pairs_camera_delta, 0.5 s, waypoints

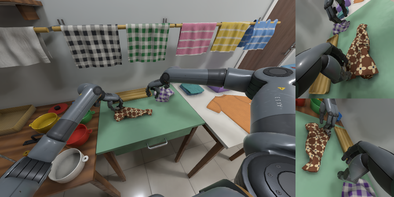R 34 -21 703, -6 75 65, -89 -33 31, 34, tips 17 21 123, 26 72 124, 6 72 124, -13 40 67. L -210 63 681, 4 74 67, -78 45 -44, 27, tips 17 -25 123, 25 -69 125, 6 -69 124, -13 -41 67. Base. Head -17 40. Camera 1319, 0 -77 -64

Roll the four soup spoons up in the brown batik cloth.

R: grip=+1 thumb thumb_x=+0 thumb_y=+0 thumb_z=+0 index index_x=+0 index_y=+0 index_z=+0 middle middle_x=+0 middle_y=-1 middle_z=+0 ring ring_x=+0 ring_y=+0 ring_z=+0 | L: position x=+6 y=+23 z=+24 rotation rx=+0.0 ry=+1.5 rz=+1.3 grip=+1 thumb thumb_x=+0 thumb_y=+1 thumb_z=+0 index index_x=+0 index_y=-1 index_z=+0 middle middle_x=+0 middle_y=-1 middle_z=+0 ring ring_x=+0 ring_y=+0 ring_z=+0 | base forward=+0 left=+0 turn_left=+0.0
